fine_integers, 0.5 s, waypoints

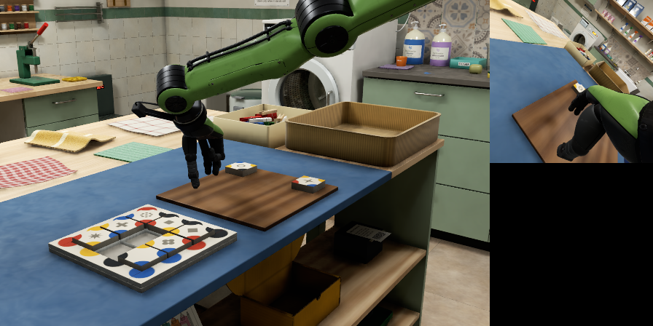R 307 -671 58, -6 7 -100, -87 -49 2, 67, tips 15 6 124, 24 87 125, 7 87 125, -10 40 65. Base. Camera 950 191 411, -63 -72 -29, -75 66 0
30691,-67146,5792,-26839,15749,1386,6651,1478,564,12421,2369,8721,12538,668,8709,12542,-1025,4041,6549,0,0,0

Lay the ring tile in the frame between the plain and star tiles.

30726,-67181,5759,-26897,15635,1420,6639,1465,596,12421,2364,8811,12538,665,8807,12544,-1023,4041,6559,5649,-734,-2706
